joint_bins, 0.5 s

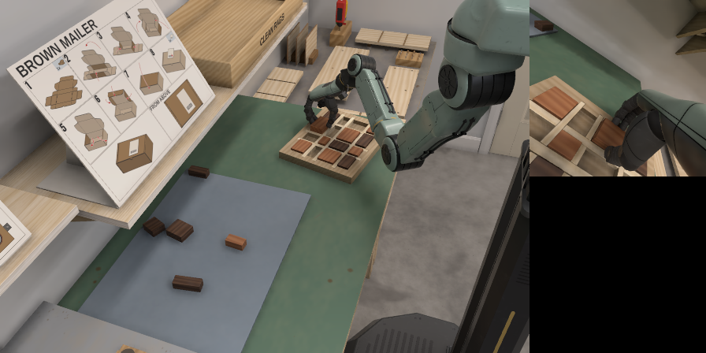R joints 56 28 84 24 -84 -40, 515 -465 54, 0 0 -100, 98 -21 0, 41, tips 20 25 148, 31 85 150, 8 85 150, -14 51 68. Torso joints 621. Base. Camera 122 996 1050, 30 -71 -64, -93 -36 -3

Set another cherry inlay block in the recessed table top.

128 127 127 128 130 128 58 128 128 128 128 128 128 128 128 128 128 128 128 128 128 128 128
